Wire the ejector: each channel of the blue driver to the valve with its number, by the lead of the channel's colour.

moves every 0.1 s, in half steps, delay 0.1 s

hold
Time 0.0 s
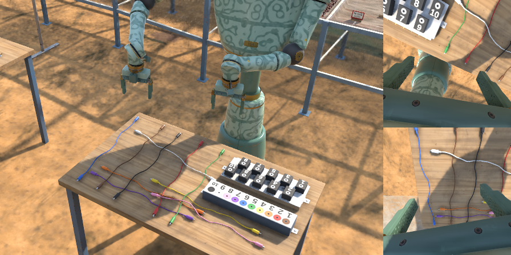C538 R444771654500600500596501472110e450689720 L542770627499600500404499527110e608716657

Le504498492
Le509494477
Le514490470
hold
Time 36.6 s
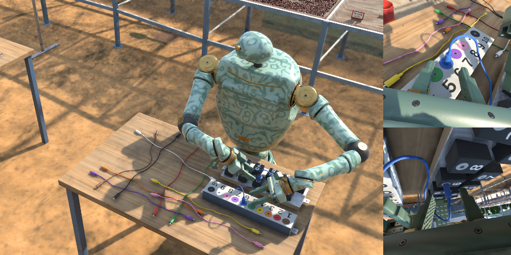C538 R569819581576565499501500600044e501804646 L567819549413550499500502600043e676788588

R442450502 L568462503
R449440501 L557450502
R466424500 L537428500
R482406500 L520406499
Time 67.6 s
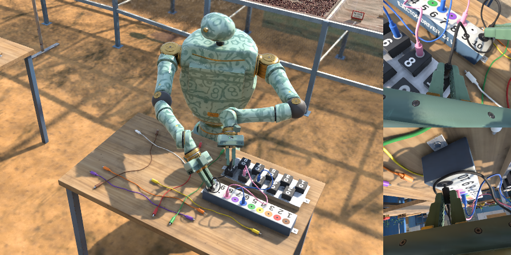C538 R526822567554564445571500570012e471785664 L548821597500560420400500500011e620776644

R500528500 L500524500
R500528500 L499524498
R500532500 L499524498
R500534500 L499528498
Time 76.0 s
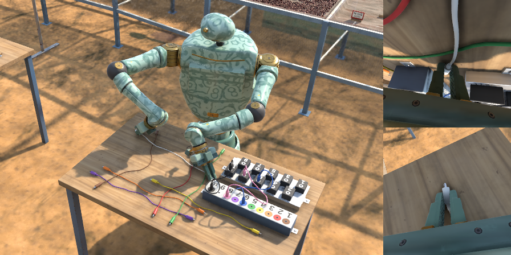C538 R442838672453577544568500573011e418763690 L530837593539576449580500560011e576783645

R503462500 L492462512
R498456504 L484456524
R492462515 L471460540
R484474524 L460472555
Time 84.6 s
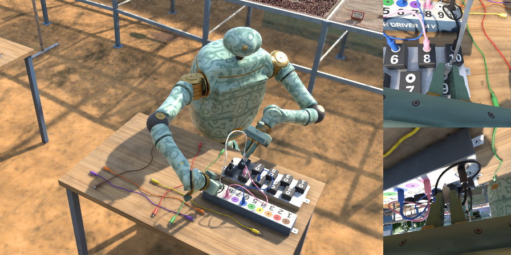C538 R534817562554565554430500571011e471766595 L564816608445564446430500571011e653803673

R503514500 L503512503
R503516500 L501514502
R501514502 L498514501
R500516500 L498516501
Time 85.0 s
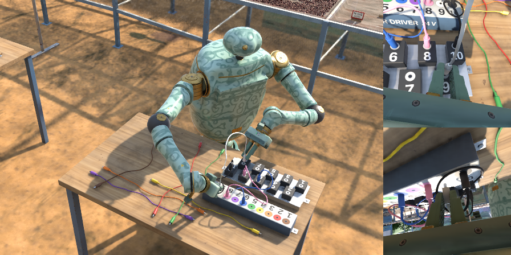C538 R534820562554565554430500571011e472767595 L564819608445564446430500571011e653804674

R498518501 L500520503
R498518501 L501522502
R500520503500498500500 L501524502
R500522503 L501524502
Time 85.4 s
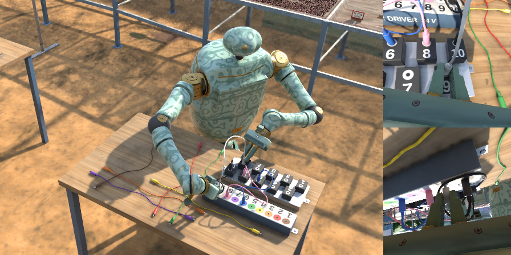C538 R534822562555564554430501571011e472768595 L564822608445563445430501571011e653807675

R501522502 L501522502
R501520502 L498526501
R500522503 L498528501
R500526503500500503500 L498530501
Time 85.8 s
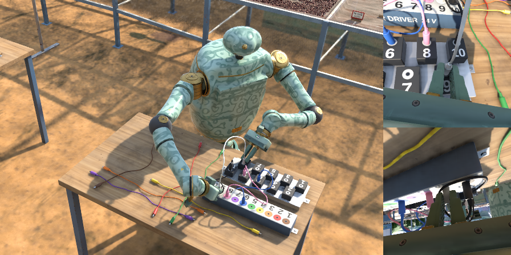C538 R534823562555564554430501571011e473769594 L564822608445561444429501571011e653808677

L498528501
R498512501 L498516501
R498502501 L498504501
R498498501 L500502503
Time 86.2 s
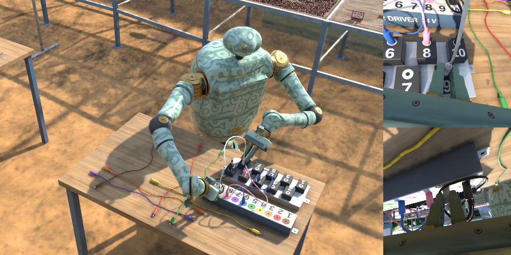C538 R534823562555563554430500571011e473770594 L564822608445562444429500571011e653808677

hold
L500502503
hold
L500498500500500500500
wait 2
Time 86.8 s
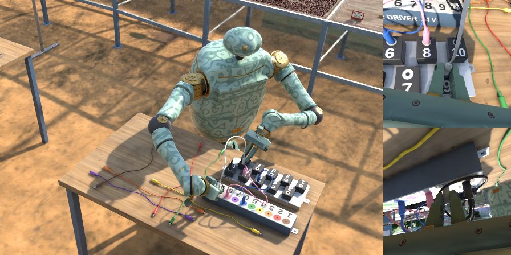C538 R534823562554564554430500571011e472769595 L564822608445563445430500571011e653807676

hold
hold
R498498501
hold
hold
R498498501500500500511 L498498501500500500532
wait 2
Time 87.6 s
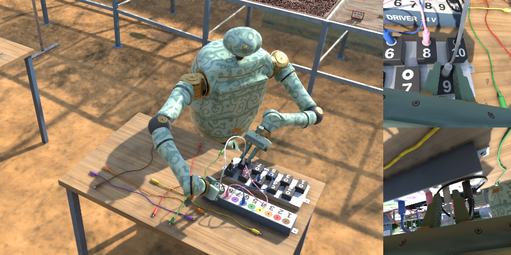C538 R534823562555564554430500571022e472769595 L564822608445563446430500571038e653807675

hold
hold
R497496497 L503498503
R491490492 L506496508502500499500
R480480483 L513486515
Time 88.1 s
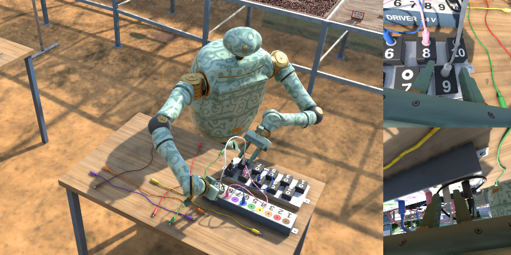C538 R534823562554564554430500571022e473769595 L564822608445563446430500571043e653807675

R469468469 L521476522
R469452469499498498500 L524466522499500498500
R478438477497494497500 L523458518499502496500
R495420491496490495500 L519452507499504493500
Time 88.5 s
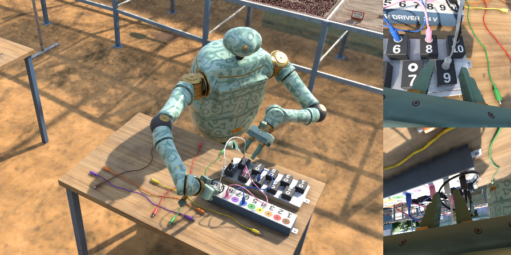C538 R528816556555564554429501571022e475766594 L568817612446564446430500571043e658803677

R515402508494484492500 L513448497499506490500
R531394524489480491500 L509446489498508488500
R537390532488478489500 L510446484496508485500
R545392538488472486500 L512446480496510483500
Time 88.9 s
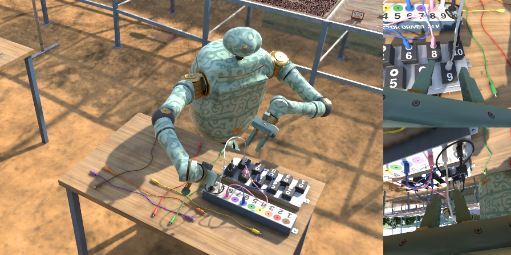C538 R530796557552564556422508562022e476758594 L571806612448567447433506574043e660793673

R554400543486468483500 L514444476496512480500
R566414551482462479500 L520440468495514475500
R576432559479454475500 L522434464491516471500
R585452564477448472500e545470494 L525428458490518466500
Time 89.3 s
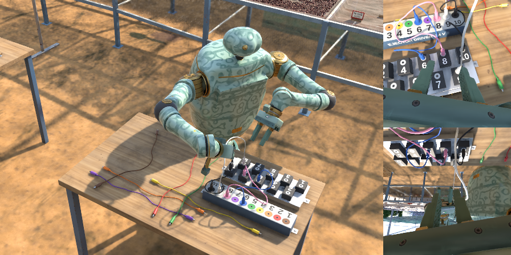C538 R542774566546565560412525540022e480749594 L575794606454573449442519579043e660778667

R593470568474444469500 L528424453490520464500e470424473
R595482567473442468500 L530420452490522464500
R591492559474444469500 L530422452492520465500
R577492548479454475500 L525432461494516471500
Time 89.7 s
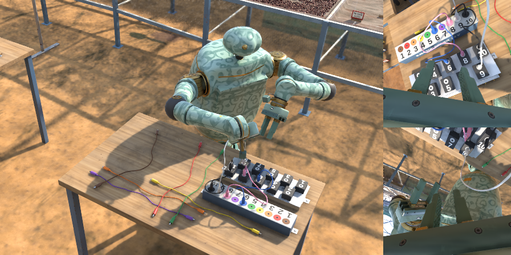C538 R562767580534569564412548494022e491744592 L580778596467580450463538585043e654761662

R554496536485468482500 L517452473495512478500
R529498520491484489500 L508472485495506488500
hold
L500498500
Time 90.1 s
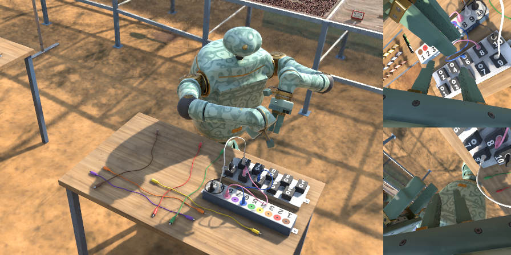C538 R575766588527573563425557466022e501742591 L584767589475583450478546586043e648751660

R498498501502500499500
hold
R500500500500500500500
B500500497
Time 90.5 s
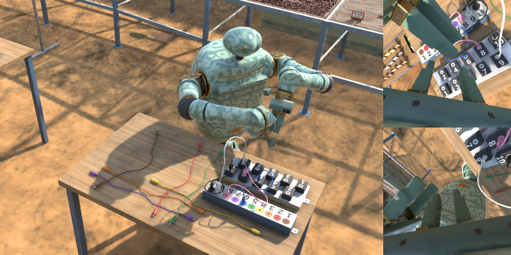C538 R575766588527572563426557466022e501743591 L584767589475583449478546586043e648751660

B500499489
B500498479
B499497468
B499496458
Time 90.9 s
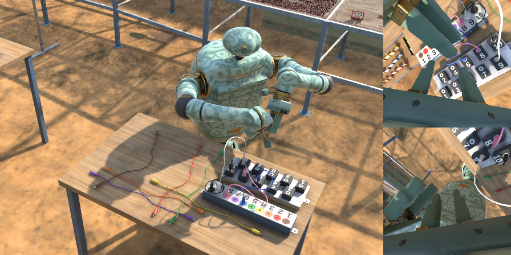C538 R571766587529573562424557468022e497743593 L580767588474582450480546586043e646751656

R497498503 B499495449
B500494442
B499494435
B499493429
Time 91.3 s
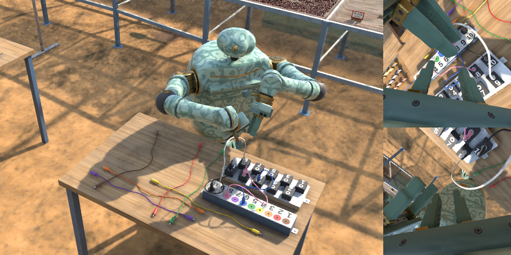C538 R549766584538573557420557480022e477743601 L558767583467583454494546588043e634751641

B499493425
B499493423
B499492421
B499492422
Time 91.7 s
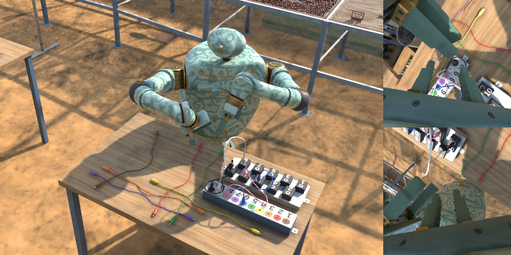C538 R515766585550573547418557499022e449743618 L525767583457583463514546588043e611751622

B499493425
B499493429
B499493433
B499494439
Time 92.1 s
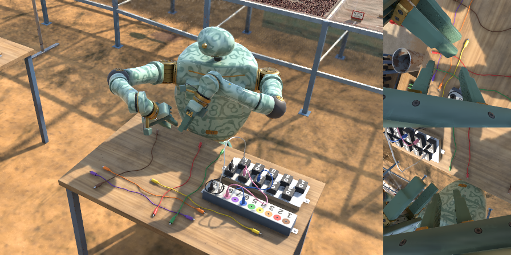C538 R483766594560573534420557518022e426743642 L491767590450583474534546582043e584751608

B499495446
B499496455
B499497466
B500498475
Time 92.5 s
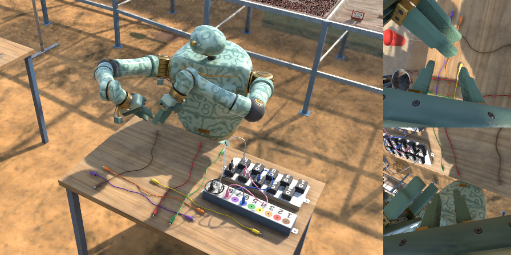C538 R461766606565573524424557531022e413743662 L468767600446583483547546575043e563751602

B500498486
hold
hold
hold
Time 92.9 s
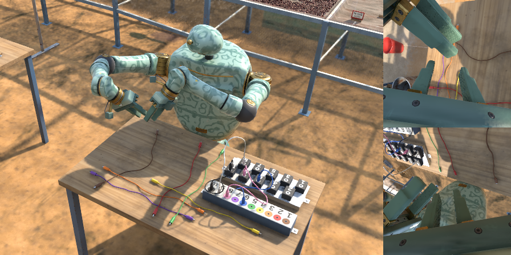C538 R455766610566573521426557534022e409743668 L462767604446583485550546573043e557751601

hold
hold
R511504509495490497522 L511508488496504495500
R525512518485480492500 L525520474492508491500
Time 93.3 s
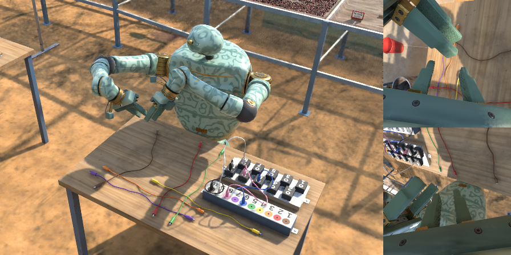C538 R455766610565573521426557534022e409743668 L462767604445583485550546573043e557751601

R546524530473464486500 L540536454484512484500
R562532540466450481500 L551548436479518478500
R574536545461442478500 L559554424478522474500
R581540547457440476500 L560556419476522471500
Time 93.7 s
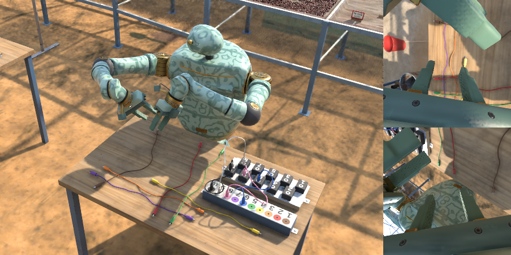C538 R464771616566571525426568503044e407748669 L470774594453586481562547562043e562755599

R582542548455438475500 L555556420474522472500
R585544549455436475500 L551554421474522472500
R593546542457436476500 L543550420474522472500
R599546540457438476500 L535548421474522472500
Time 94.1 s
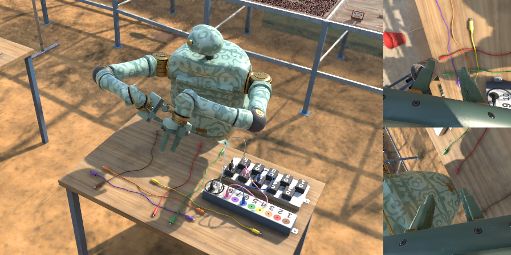C538 R482781626564569533450571450044e407756666 L482786576468590471581542541043e567761597

R602546535458438475500 L525544424474522472500
R607548531458438475500 L518542428474522472500
R611550527457440476500e565526443 L509540430474522472500
R613550526457440476500 L505536431474522475500
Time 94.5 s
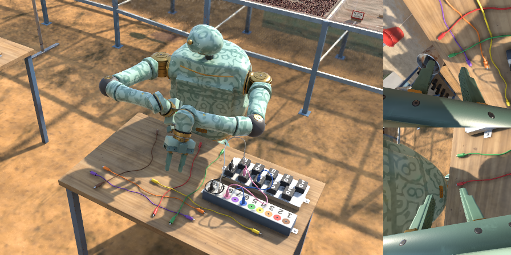C538 R504791633559570540495553415044e416764656 L488797558481589458594529519043e566767597

R613550523457440476500 L500534432474522475500
R612552518458442478500 L499534433474522475500
R602560516462448480500 L498538439476520478500
R590568514466454481500 L496548449479518481500
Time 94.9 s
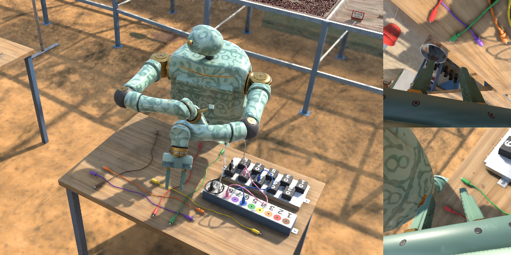C538 R529802638552574543542521412044e435769644 L488805543490583445599512499043e561771599

R562582508476468486500 L495566463484514487500
R535590505485482492500 L495580481491508492500
R514576501 L496570493
R504550499497498500500 L497548500
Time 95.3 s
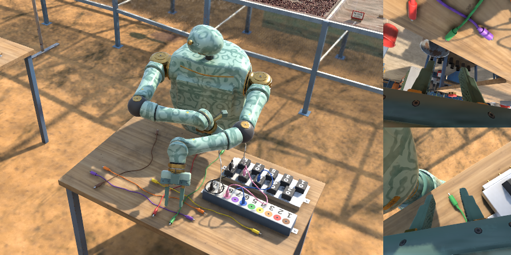C538 R543820640549576542564501423044e448778640 L488820534493577437599499489043e556778601

R501526502 L500524503
hold
hold
hold
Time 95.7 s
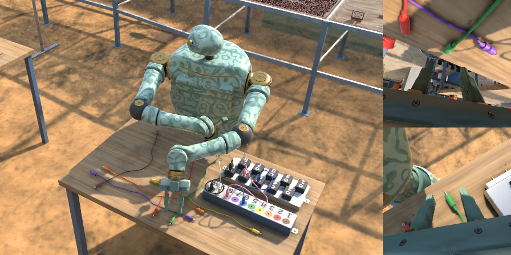C538 R544827640549577542565500424044e449781640 L488827534493577436599500488043e556782602

hold
R502514499500500500484 L498512501498500501484
R500530497 L498526501
R500542497500498500500 L501538502
R502546499 L501542502500502500500
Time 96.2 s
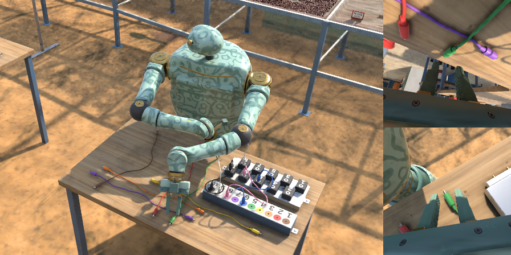C538 R544830639549577542565500424028e449783640 L487830534492577436599500489027e556783602

R503536500 L501534502
R501522502 L500520500
R500510500500500500500
R500502500 L500502503
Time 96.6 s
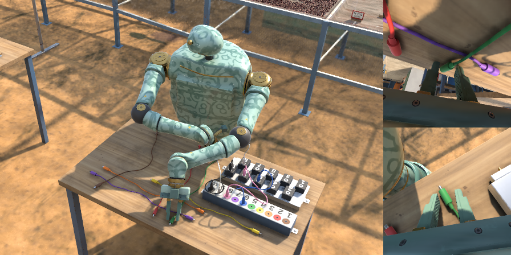C538 R544838639548577542566500425028e450787641 L488837534492577436599500488027e555787603

hold
hold
hold
hold
R500500500500500500472 L501500502500500500472
